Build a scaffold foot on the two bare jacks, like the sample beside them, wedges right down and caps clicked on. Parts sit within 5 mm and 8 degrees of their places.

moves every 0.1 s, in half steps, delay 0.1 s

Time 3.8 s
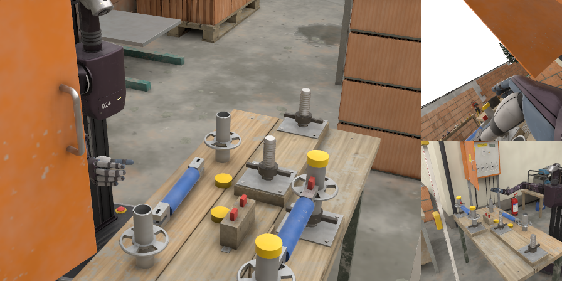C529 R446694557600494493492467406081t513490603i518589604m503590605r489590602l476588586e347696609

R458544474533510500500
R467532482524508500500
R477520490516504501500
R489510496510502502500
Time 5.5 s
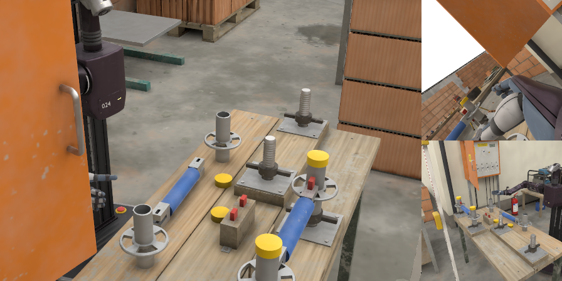C529 R437703551599498485485491402081t513490603i518589604m503590605r489590602l476588586e342694612

R504554503t500505501i500495501m500495500r500495500l500497502
R504574501t500506501m500499500r500497500l500497501
R508586501t500516502i500492502m500497501l500498501
R514582501t500505501i500498500m500498500
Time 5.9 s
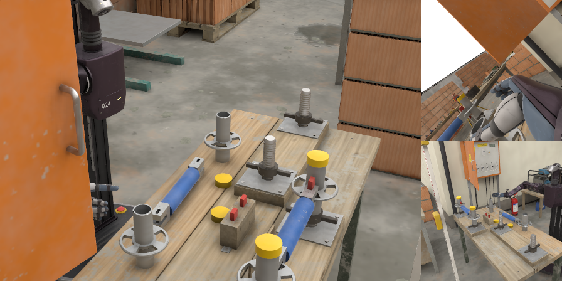C529 R437713551599498485485491402075t513496605i518583606m503584605r490584602l476584588e344696611

R529560499t500496499i500501499
R542534495
R544512494t500494499
R536502494i500501500
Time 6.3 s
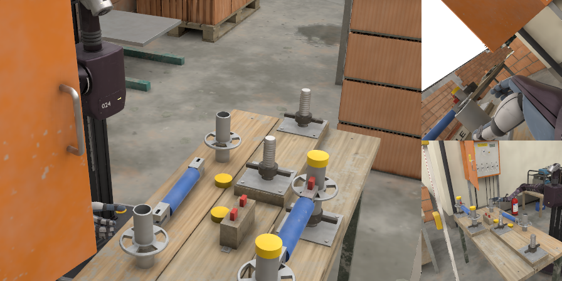C529 R442725550599498486485491402071t513499605i518581605m503582605r490583602l476583588e351702608

R521498498
hold
hold
hold
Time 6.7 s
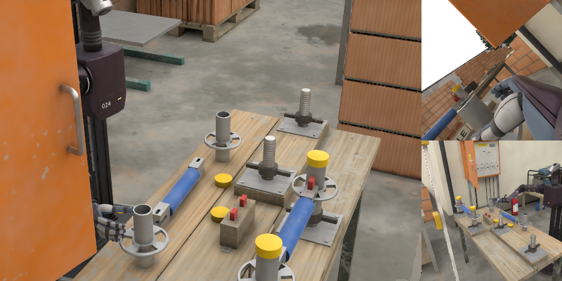C529 R447726549599498485485491402074t512496605i518583605m503582605r490583602l476583588e355704607

hold
R512498500t500504500i500495500m500495500r500495500l500497501
R525498498500502498500l501494503
R542498495t500504500i500496500m500495500r500495500
R554498492t500504500i500496500m500496500r500496500
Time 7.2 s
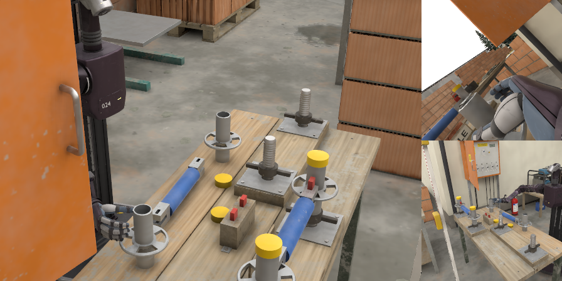C529 R450726549599497485484491402066t513499605i518578605m503578605r490579602l477579590e356705607

R561498491t500504500
R559498491t500505500
R548498493t501520499i500490500m500494499
R535498496t500506500i500497500m500498500e536502492
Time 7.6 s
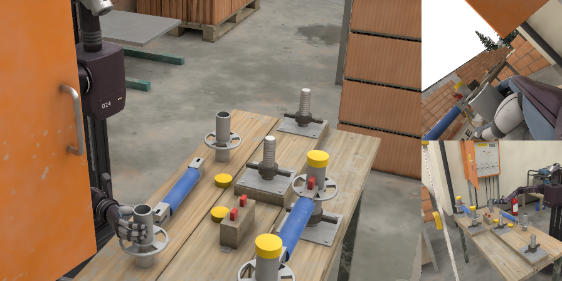C529 R462725547599497485484491402057t513505605i518574605m504575605r490575602l477577591e366709605

Rt500496500i500502500m500501500
R506496501
hold
hold
